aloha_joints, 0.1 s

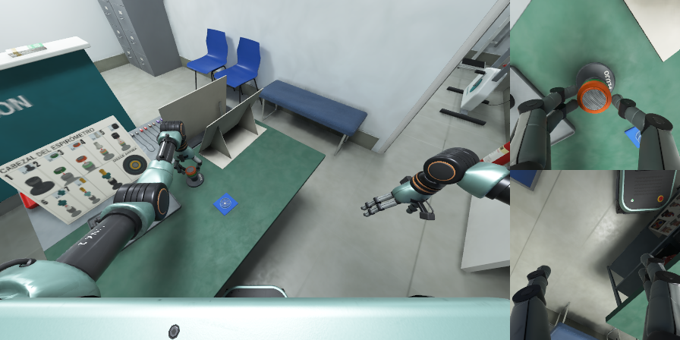R joints -17 87 116 80 -76 -63, 382 -448 203, 0 0 -100, 0 100 0, 126, tips 0 -75 146, 12 74 147, -12 74 147. L joints 49 7 40 3 -90 92, 644 307 89, -1 2 -100, 12 -99 -2, 47, tips 0 32 145, 12 -32 147, -12 -32 147. Torso joints 774. Base. Head 0 52. Camera 129 -2 748, 61 0 -79, 0 -100 0
[0.856, 0.115, 0.703, 0.059, -1.569, 1.606, 0.37, 0.000, 0.032, 0.145, 0.012, -0.032, 0.147, -0.012, -0.032, 0.147, -0.294, 1.519, 2.023, 1.394, -1.330, -1.105, 1.00, 0.000, -0.075, 0.146, 0.012, 0.074, 0.147, -0.012, 0.074, 0.147, 0.774, 0.000, 0.000, 0.000, -0.001, 0.908]

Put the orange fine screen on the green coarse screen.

[0.854, 0.115, 0.712, 0.060, -1.574, 1.606, 0.46, 0.000, 0.039, 0.145, 0.012, -0.038, 0.147, -0.012, -0.039, 0.147, -0.298, 1.527, 2.023, 1.399, -1.323, -1.103, 1.00, 0.000, -0.075, 0.146, 0.012, 0.074, 0.147, -0.012, 0.074, 0.147, 0.774, 0.000, 0.000, 0.000, -0.001, 0.908]
